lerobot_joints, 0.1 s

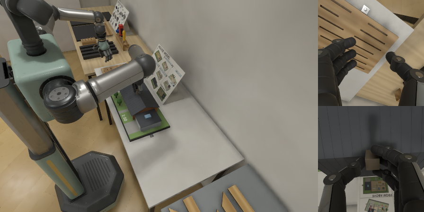R joints 96 -2 -111 79 -69 9 89, 524 65 130, 2 1 -100, 13 99 2, 19, tips 0 -16 145, 23 9 145, 0 20 148, -23 9 145. L joints 103 75 -112 96 -81 2 41, 464 501 163, 0 0 -100, -33 94 0, 53, tips 0 36 145, 23 -34 147, 0 -34 147, -23 -34 147. Torso joints 809. Base. Camera 81 -763 995, 41 54 -73, 83 -55 7
{"right_j1.pos": 96.2, "right_j2.pos": -2.1, "right_j3.pos": -111.1, "right_j4.pos": 78.8, "right_j5.pos": -69.1, "right_j6.pos": 9.0, "right_j7.pos": 89.0, "right_grip.pos": 15, "right_thumb_x.pos": 0.0, "right_thumb_y.pos": -16.5, "right_thumb_z.pos": 144.5, "right_index_x.pos": 23.0, "right_index_y.pos": 8.8, "right_index_z.pos": 144.5, "right_middle_x.pos": 0.0, "right_middle_y.pos": 20.0, "right_middle_z.pos": 147.8, "right_ring_x.pos": -23.0, "right_ring_y.pos": 8.6, "right_ring_z.pos": 144.6, "left_j1.pos": 103.5, "left_j2.pos": 74.8, "left_j3.pos": -111.9, "left_j4.pos": 96.4, "left_j5.pos": -80.7, "left_j6.pos": 2.3, "left_j7.pos": 40.6, "left_grip.pos": 42, "left_thumb_x.pos": 0.0, "left_thumb_y.pos": 36.3, "left_thumb_z.pos": 145.2, "left_index_x.pos": 23.0, "left_index_y.pos": -34.3, "left_index_z.pos": 146.8, "left_middle_x.pos": 0.0, "left_middle_y.pos": -34.3, "left_middle_z.pos": 147.2, "left_ring_x.pos": -23.0, "left_ring_y.pos": -34.1, "left_ring_z.pos": 146.9, "t1.pos": 809.2, "forward.pos": 0.0, "left.pos": 0.0, "turn_left.pos": 0.0}

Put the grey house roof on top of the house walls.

{"right_j1.pos": 95.9, "right_j2.pos": -2.2, "right_j3.pos": -111.3, "right_j4.pos": 78.5, "right_j5.pos": -68.8, "right_j6.pos": 8.9, "right_j7.pos": 88.8, "right_grip.pos": 3, "right_thumb_x.pos": 0.0, "right_thumb_y.pos": -8.2, "right_thumb_z.pos": 141.5, "right_index_x.pos": 23.0, "right_index_y.pos": 8.7, "right_index_z.pos": 144.6, "right_middle_x.pos": 0.0, "right_middle_y.pos": 3.2, "right_middle_z.pos": 141.8, "right_ring_x.pos": -23.0, "right_ring_y.pos": 9.3, "right_ring_z.pos": 144.6, "left_j1.pos": 103.4, "left_j2.pos": 74.8, "left_j3.pos": -111.9, "left_j4.pos": 96.4, "left_j5.pos": -80.7, "left_j6.pos": 2.3, "left_j7.pos": 40.6, "left_grip.pos": 42, "left_thumb_x.pos": 0.0, "left_thumb_y.pos": 36.7, "left_thumb_z.pos": 145.3, "left_index_x.pos": 23.0, "left_index_y.pos": -34.4, "left_index_z.pos": 146.8, "left_middle_x.pos": 0.0, "left_middle_y.pos": -34.3, "left_middle_z.pos": 147.2, "left_ring_x.pos": -23.0, "left_ring_y.pos": -34.1, "left_ring_z.pos": 146.9, "t1.pos": 809.2, "forward.pos": 0.0, "left.pos": 0.1, "turn_left.pos": 0.0}
